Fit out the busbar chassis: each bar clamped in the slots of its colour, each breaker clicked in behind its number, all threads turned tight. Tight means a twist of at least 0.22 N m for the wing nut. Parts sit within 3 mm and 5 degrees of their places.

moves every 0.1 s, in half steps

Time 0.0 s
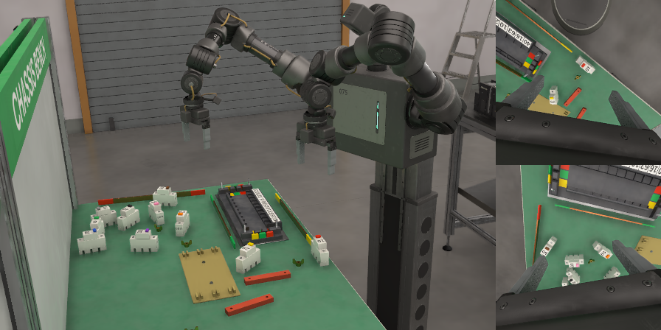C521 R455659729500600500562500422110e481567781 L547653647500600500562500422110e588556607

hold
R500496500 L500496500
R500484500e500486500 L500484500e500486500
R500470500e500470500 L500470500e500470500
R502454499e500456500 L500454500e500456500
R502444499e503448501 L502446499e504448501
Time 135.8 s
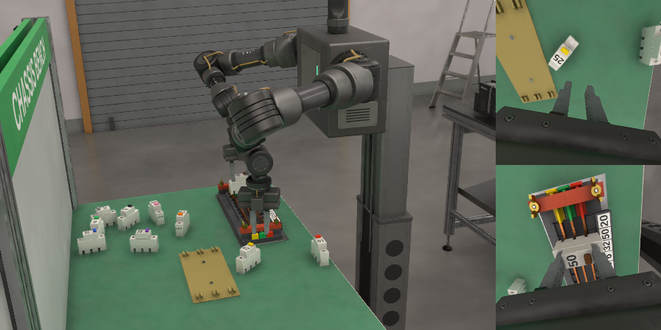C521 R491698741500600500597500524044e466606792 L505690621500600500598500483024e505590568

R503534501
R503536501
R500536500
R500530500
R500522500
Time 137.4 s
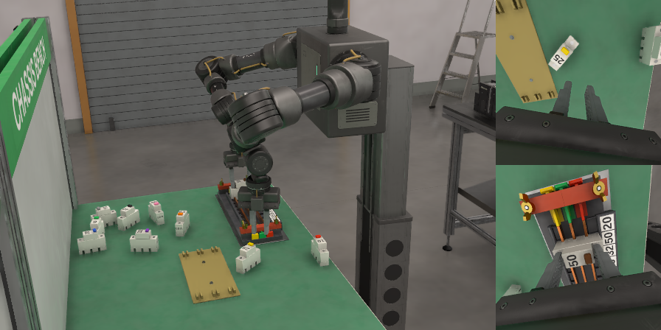C521 R491704742500600500597500523054e468611793 L505690621500600500598500483024e505590568

R502500499
R502492499
R500476500
R496454495500496500500e485456488
R490434489500492500500e476424479
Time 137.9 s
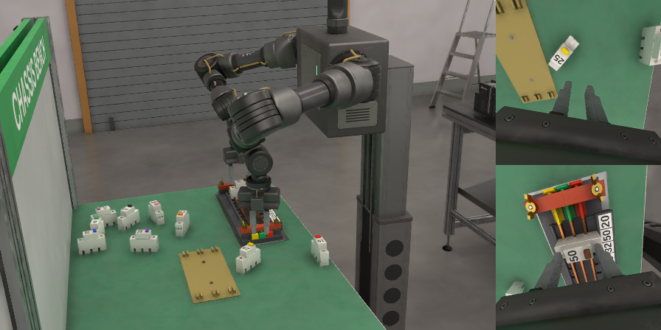C521 R490699741500600500597500523054e466607792 L505690621500600500598500483024e505590568

R468432469500478500508e474414460
R439450441502458499500e473428446
R416474415502442499500
R402490401500434500500
R399498397500432500500
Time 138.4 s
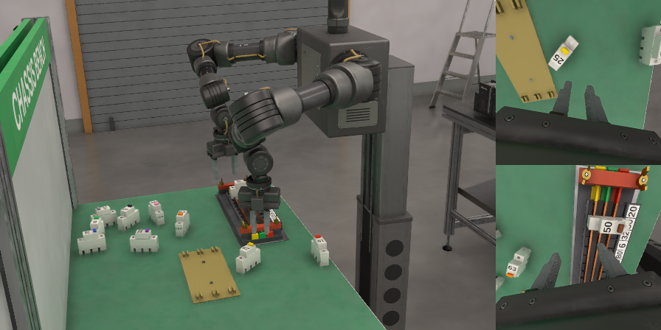C521 R475689726500600500583500556062e460593778 L505690621500600500598500483024e505590568

R396500396500430500500
R396500396500428500500e492484397
R396504396498428501500e496486391
R403520402499432503500
R413540414499440503500
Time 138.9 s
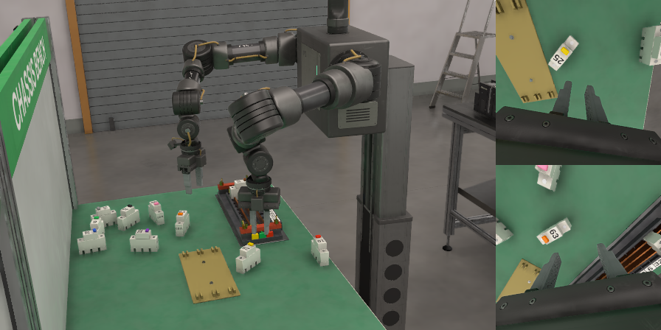C521 R450690701501600500537500593062e459590753 L505690621500600500598500483024e505590568

R436552437499456503500
R463552466499476503500
R488540489
R498520501501498502500
hold
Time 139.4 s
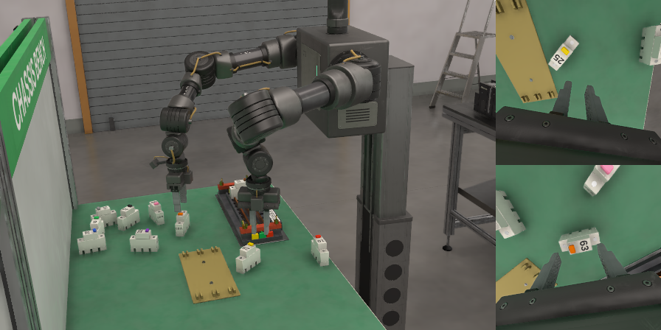C521 R441700692500600500517500599062e461597740 L505690621500600500598500483024e505590568

R501500502
hold
R501504502
R501522502
R501542502499498498500
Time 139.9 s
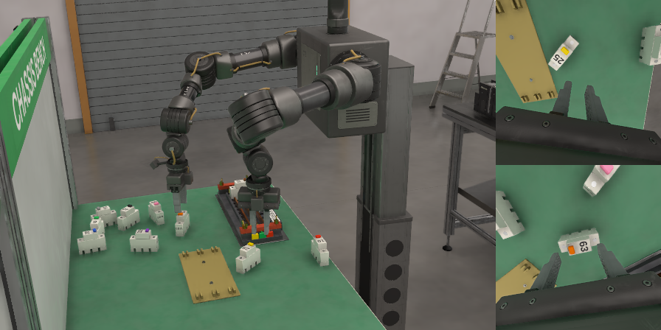C521 R441701693500600500517500599062e462598740 L505690621500600500598500483024e505590568

R503552501
R501548502
R500532500
hold
hold
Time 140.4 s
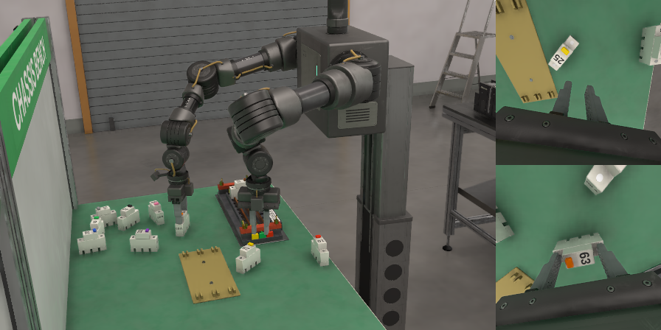C521 R441711693501600500516500599062e463605738 L505690621500600500598500483024e505590568

R503500501501500502471
hold
R500500500
hold
hold
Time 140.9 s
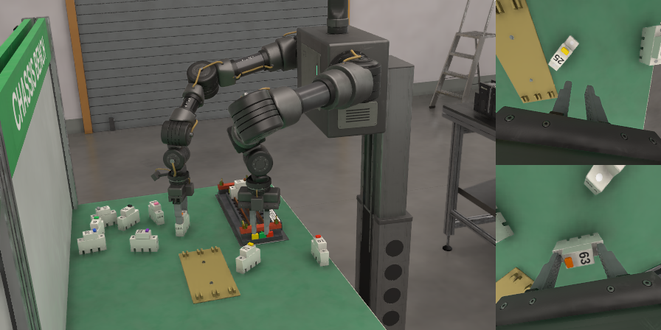C521 R442711693500600500516500599058e463605738 L505690621500600500598500483024e505590568

hold
hold
hold
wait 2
R502482499
R504462501500496500500
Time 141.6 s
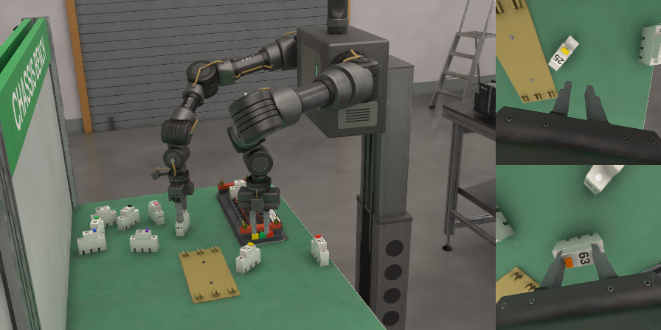C521 R442709693500600500516500599044e463605738 L505690621500600500598500483024e505590568

R520430502498482501500
R540410505497462499500e481420530
R568410508499434498500e486408528
R595432512502412499500
R610460513502398499500
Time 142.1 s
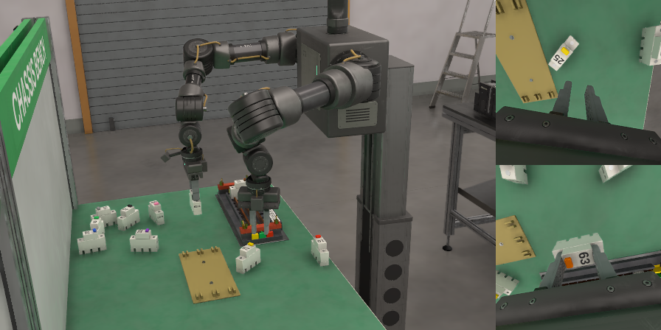C521 R456691694499600500468500595044e460588744 L505690621500600500598500483024e505590568

R612480512500394500500
R612494512499392498500
R613500514501392497500
R615502513502392499500e509488459
R613506514500394500500e513494447
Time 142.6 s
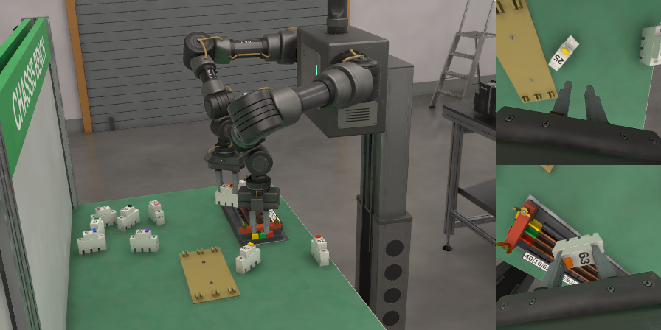C521 R484690697500600500406500533044e461582740 L505690621500600500598500483024e505590568

R608518511500400500500
R597530511501410497500e510542456
R564536508501438497500e509562478
R535536505499466498500e504558494
R511524502500488500500
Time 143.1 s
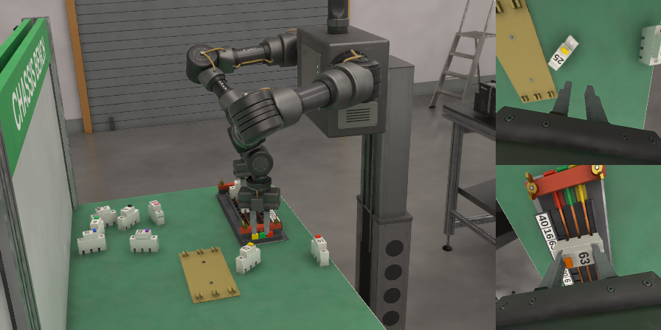C521 R500697699500600500402500478044e463591731 L505690620500600500598500483024e505590568

hold
R500498500500500500500
hold
R500498500
R501506502
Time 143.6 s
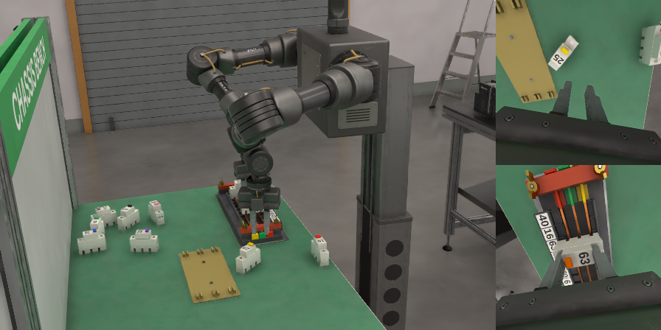C521 R501698699500600500403500477044e463592731 L505690621500600500598500483024e505590568

R499518503
R501528502
R500534500
R502534499e503550514
R500534500e503554520
